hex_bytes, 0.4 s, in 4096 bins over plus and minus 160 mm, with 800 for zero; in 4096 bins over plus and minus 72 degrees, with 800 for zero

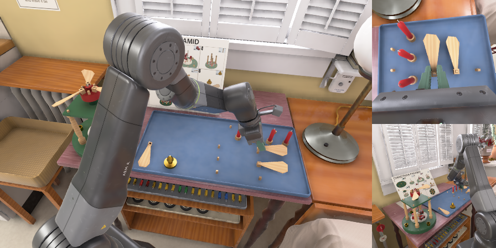R 271 593 496, 49 87 -8, -16 0 -99, 12. Base. Camera 643, 1 70 71, 100 -1 0

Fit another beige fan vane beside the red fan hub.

6957F143484B803764EC7800800800
